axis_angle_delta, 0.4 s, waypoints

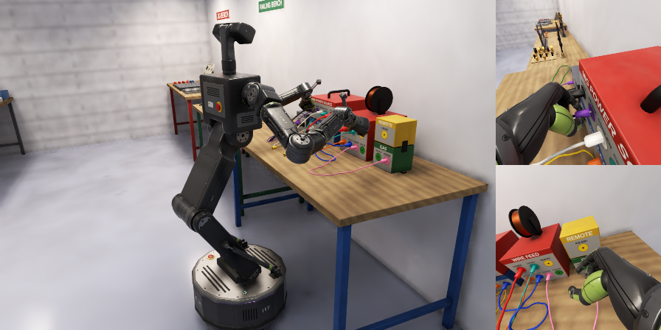R 465 -354 1017, 42 67 -61, 84 -54 -1, 19, tips 15 23 124, 15 71 125, 6 43 74, -10 40 66, -21 39 60. L 717 209 985, 54 -9 -84, -18 -98 -2, 3, tips 14 -34 123, 16 -59 125, 7 -46 62, -10 -43 56, -22 -42 51. Base. Camera -802 -1457 1457, 49 80 -34, 84 -54 -5

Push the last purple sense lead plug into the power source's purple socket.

right position: 0.0 0.0 0.0; rotation: -0.13 0.99 -0.09 0.1; gripper: 1.9; thumb: 0.0 0.0 0.0; index: 0.0 0.0 0.0; middle: 0.0 0.0 0.0; ring: 0.0 0.0 0.0; little: 0.0 0.0 0.0
left position: 0.7 -0.6 0.1; rotation: -0.28 -0.53 -0.80 0.4; gripper: 0.0; thumb: 0.8 -3.2 -1.5; index: 0.7 3.2 -1.7; middle: 0.0 0.0 0.0; ring: 0.0 0.0 0.0; little: 0.1 0.0 0.0
